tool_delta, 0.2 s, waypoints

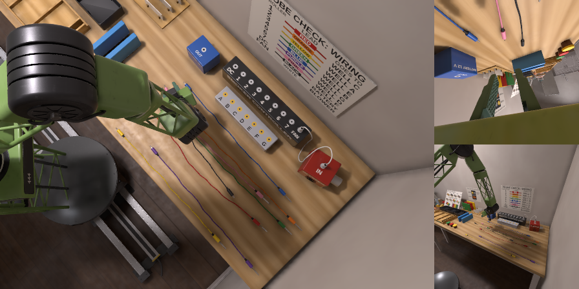R -197 1062 378, -37 63 68, -88 0 -48, 34. Camera 1188, -3 99 17, 100 3 0

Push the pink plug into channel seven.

R516511537508493505500
